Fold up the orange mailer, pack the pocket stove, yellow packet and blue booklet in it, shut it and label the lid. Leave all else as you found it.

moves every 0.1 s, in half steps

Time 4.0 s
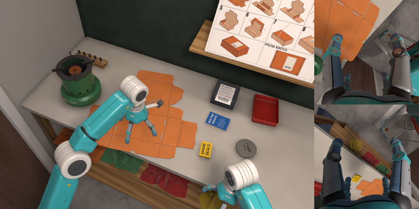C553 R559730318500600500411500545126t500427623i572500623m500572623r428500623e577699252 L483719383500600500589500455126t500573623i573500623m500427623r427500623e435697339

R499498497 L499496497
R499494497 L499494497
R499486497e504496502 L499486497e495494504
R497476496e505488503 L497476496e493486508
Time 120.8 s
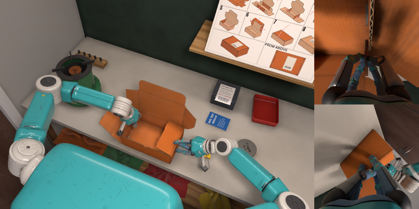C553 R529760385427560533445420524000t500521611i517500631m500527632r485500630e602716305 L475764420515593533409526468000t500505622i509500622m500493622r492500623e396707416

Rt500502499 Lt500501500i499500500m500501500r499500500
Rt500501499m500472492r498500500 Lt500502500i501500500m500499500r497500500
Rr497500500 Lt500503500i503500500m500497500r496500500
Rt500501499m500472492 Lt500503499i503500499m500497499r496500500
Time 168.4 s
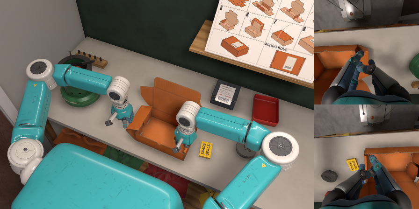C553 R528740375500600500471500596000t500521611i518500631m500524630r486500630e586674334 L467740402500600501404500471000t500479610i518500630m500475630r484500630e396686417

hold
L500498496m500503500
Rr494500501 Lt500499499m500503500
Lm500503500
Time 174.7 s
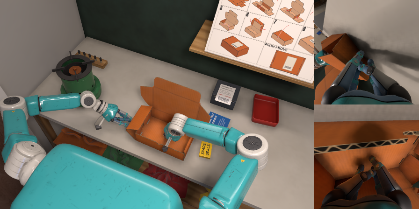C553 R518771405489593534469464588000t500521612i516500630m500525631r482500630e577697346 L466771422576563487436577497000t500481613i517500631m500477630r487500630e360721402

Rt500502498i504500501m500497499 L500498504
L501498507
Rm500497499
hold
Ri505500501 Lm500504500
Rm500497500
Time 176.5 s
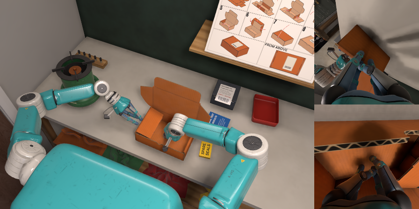C553 R518771405489593534469464588000t500521612i517500630m500525631r483500630e578697346 L479761419570562465445579527000t500482614i517500631m500481629r487500630e375723408

Ri507500502 L523490492t500498497m500500501
Ri507500502 L523498492
Ri506500501r498500500 L515514494t500498497m500501501e508502502
Ri507500501 L505518498i502500500m500503500e504504500
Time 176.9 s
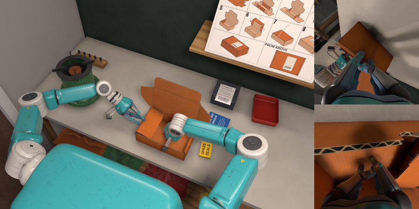C553 R518771406489593534469464588000t500521612i516500630m500525631r482500631e577697346 L481760418571561465445579527000t500481612i517500631m500476631r487500630e377722409

L507518499t500498498m500505500
Ri507500502r499500500 Lt500498498m500509499
Ri506500502r498500500 L505512498
Lt500498499i501500500m500513498r494500501
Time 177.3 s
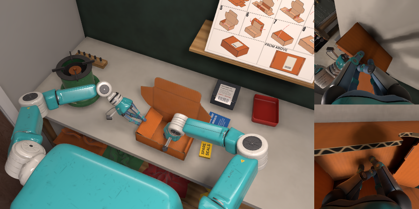C553 R518771406488593534469464588000t500521612i515500630m500525631r482500631e578698346 L481761418571561465446579527000t500480611i517500630m500471632r487500630e377723409

Ri510500502m500497499 Lt500498498m500514498
R504514497497490501500 Lt500498499i502500501m500516497r493500501
R505500496499474502500r497500500 Lt500498498m500518497r492500501
R503484495501460503500i511500502 Lm500521496r492500500
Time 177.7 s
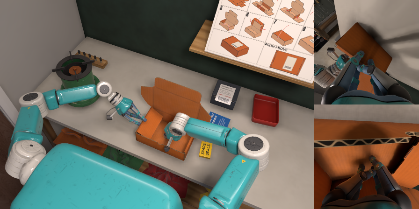C553 R518771405485593533462464585000t500521612i517500630m500525630r484500631e579697345 L482761418571561465446580527000t500479611i517500630m500470632r486500630e377723409

R497468496503456504500 Lm500523495
R493456501504456505500i499500500m500497500r496500501 Lr493500500
R493456501504454505500i494500499 Li502500500m500525494r496500500
R493458501504454505500i493500499r498500500 Lm500525494r497500500
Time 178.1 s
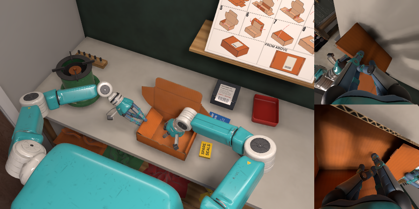C553 R517764405472592528437460567000t500521612i523500632m500525631r482500631e582694342 L482761418571561465446579527000t500479611i518500631m500470633r482500630e378723409

R491458500504454505500i495500499r496500501 Lm500526493r496500500
R486462501504458505500r498500500 Lm500527493r497500501
R477470505503462504500r501500500 Lm500528492
R461482509502474501500e473498524 Li501500500
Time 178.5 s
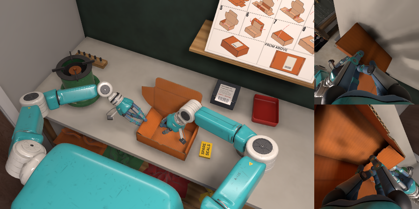C553 R514756406461590520421457543000t500521612i518500631m500525631r480500631e581694343 L482761418571561465446579527000t500479611i518500630m500471632r481500630e378723409

R444494511e462494532 Lm500530491r498500501
R446514512504496502500r499500500 L499504497496500498500i500500501m500531491r499500501
R465536510506494506500r498500500 L499500497494498490500i499500500m500532490
R482548508512488511500 L499496497493498487500i500500501m500533489
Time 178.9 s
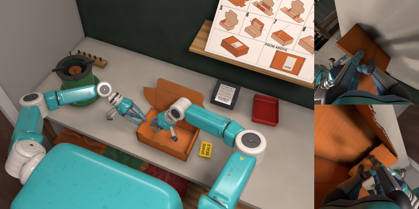C553 R503759408459589519419454536000t500521612i518500631m500525631r483500631e575697348 L482761418574558464448582525000t500479611i518500631m500473632r481500630e377724408

R490546506523480517500r498500500 L499490497492498485500m500533489
R491548504526476519500 L498492499493500487500m500533488
R487544507525478521500m500496499r497500501 L497498501t500498498i502500500m500531487r501500500
R486528508519486515500m500495499 Lt500498498i499500500m500509497r502500500
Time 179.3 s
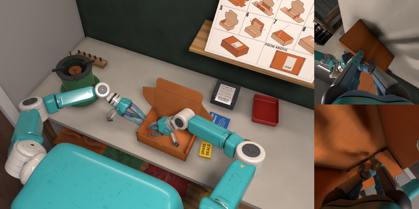C553 R501769410444578527422439514000t500521612i518500631m500524631r485500630e578710344 L482760418578550462455587522000t500482613i519500631m500480631r480500631e376728406

R485510506510494507500m500494499 Lm500501499
R480496507505496503500m500494499r496500501 Lt500498498i501500500m500499499
R480496507504498502500m500494499r498500500 Li501500500m500499499
R484496505m500494499r498500500 Li500500499
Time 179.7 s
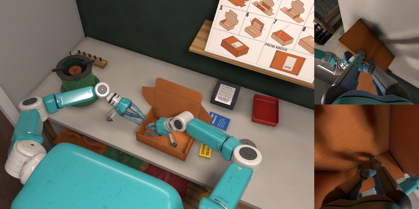C553 R497770412440575529424436508000t500520613i518500631m500522630r481500631e576714344 L482760418578550462455587522000t500480611i517500631m500476630r482500631e376728406

R486496504t500502497m500494498 Li502500500
R489496503t500502497m500494498r498500500 Lt500499499m500501500
Rt500504495m500494498 Li503500500
Rt500502497m500494499r497500501 Li504500500m500502500
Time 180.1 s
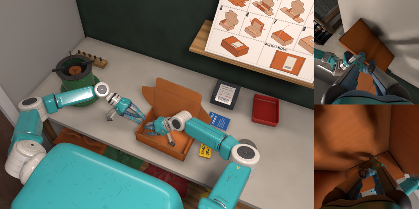C553 R496770413440575529424436508000t500519613i518500631m500520629r485500630e574714345 L482760419578550463455586522000t500479610i514500630m500475630r482500631e376728406

Rt500503497m500493499 Li505500500r501500500
Rt500502497 Lt500499499
Rt500503496m500493500r496500501 Li506500500
Rt500503497m500492500r498500500 Li507500500
